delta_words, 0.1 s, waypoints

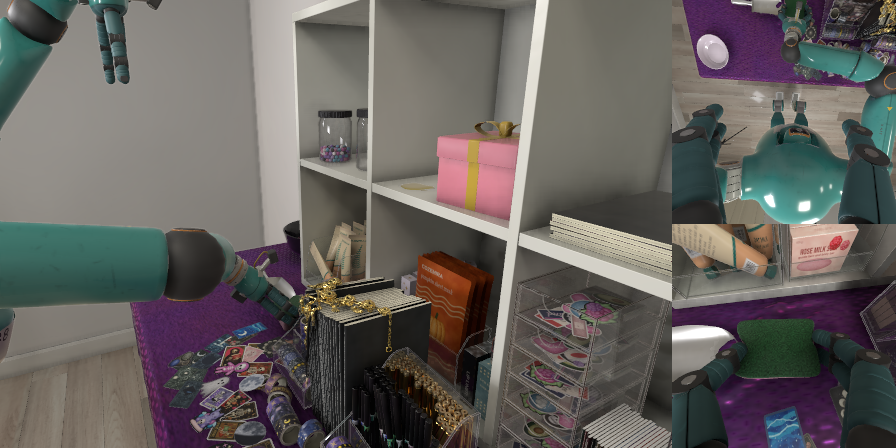R -104 467 842, 66 70 28, 40 -1 -92, 73, tips 0 -50 145, 12 39 147, -12 40 147. L -356 -23 745, 0 100 0, 49 0 -87, 126, tips 0 75 145, 12 -74 147, -12 -74 147. Camera 1258, 0 31 95, 100 1 0

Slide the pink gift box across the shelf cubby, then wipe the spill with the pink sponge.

R up 56 near 2 tipaway 0 close 15t500503500i500499500m500498500 L right 0
